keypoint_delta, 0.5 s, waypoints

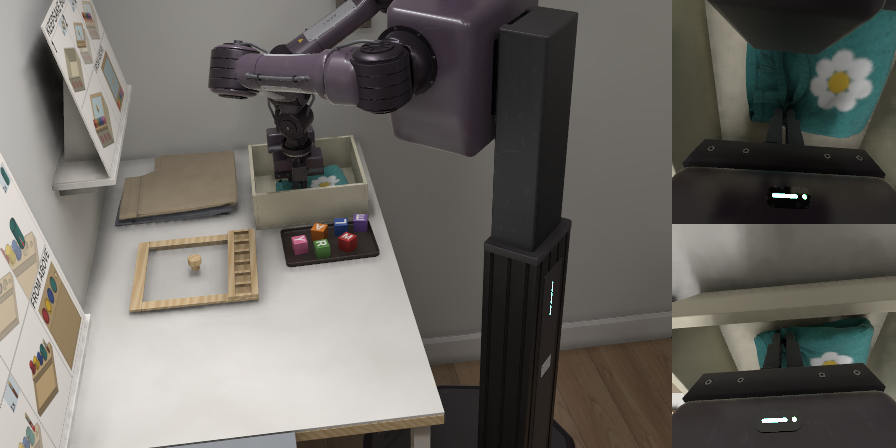R -154 1067 1968, 1 100 -9, 99 0 13, 6. L -135 1067 1861, -1 100 9, 99 0 12, 5. Base. Camera 1096, -3 52 85, 100 5 0

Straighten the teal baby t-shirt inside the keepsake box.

R498494499495499501504499502 L498494499505500502496500501 B500500500
